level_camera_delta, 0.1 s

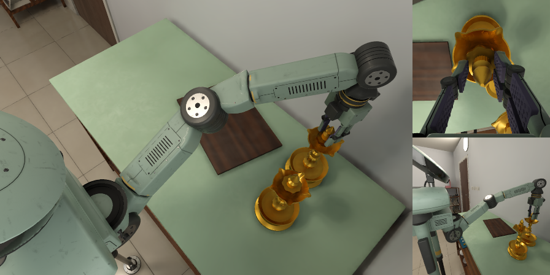R 326 658 418, 0 100 0, 41 0 -91, 35. Base. Camera 901, -1 85 52, 100 1 0

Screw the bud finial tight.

R500500500500443500500 B500500500
